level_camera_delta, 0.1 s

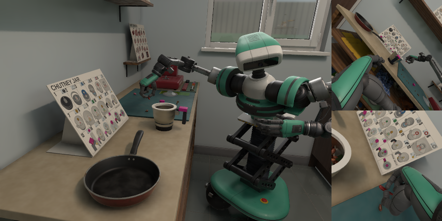R -91 335 1202, -3 100 8, -88 1 -47, 0, tips 17 36 107, 19 54 108, 6 45 65, -10 43 58, -22 41 52. L 458 340 938, -54 4 84, 84 -2 54, 96, tips 15 22 118, 21 -115 119, 4 -116 120, -13 -116 117, -28 -112 96. Base. Camera 1244, 1 32 95, 100 -3 0

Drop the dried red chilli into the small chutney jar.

R529485451497496498500t500502499i500497498m500499502r500499502l501499501 L500500500t500500500i501501500m500500500r500500500l500500500 B500500500
